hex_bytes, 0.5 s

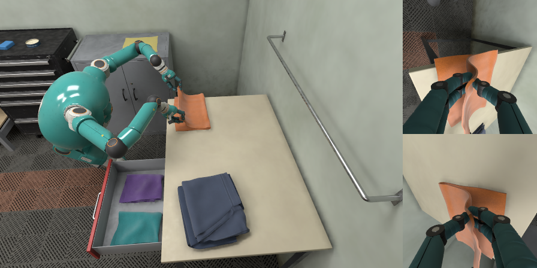R -118 923 961, 52 80 30, -82 57 -6, 0, tips 0 -7 146, 12 4 147, -12 4 147. L -151 921 1247, 58 80 -17, 82 -57 7, 0, tips 0 10 146, 12 -3 147, -12 -4 148. Base. Camera 1802, 0 74 67, 100 0 0

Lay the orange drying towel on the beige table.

8449F98EA72380A83EFFF8008008008008008008008008008365FE8EB8E780F7CFFFF800800800800800800800800800800800800
